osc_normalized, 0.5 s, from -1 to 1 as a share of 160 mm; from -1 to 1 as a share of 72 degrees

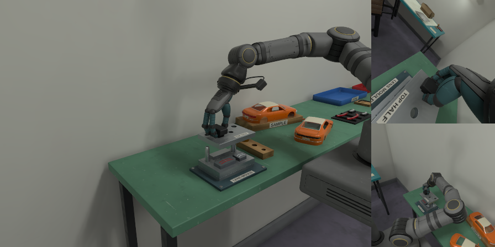R 371 285 123, -2 -3 -100, 0 100 -3, 20, tips 13 21 104, 20 54 105, 5 53 105. Base. Camera -155 762 413, 77 -54 -35, -58 -81 -2

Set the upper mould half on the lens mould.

[-0.018, 0.012, -0.020, 0.000, 0.000, 0.000, 0.87, 0.000, 0.000, 0.000, 0.000, 0.000, 0.000, 0.000, 0.000, 0.000, 0.000, 0.000, 0.000]
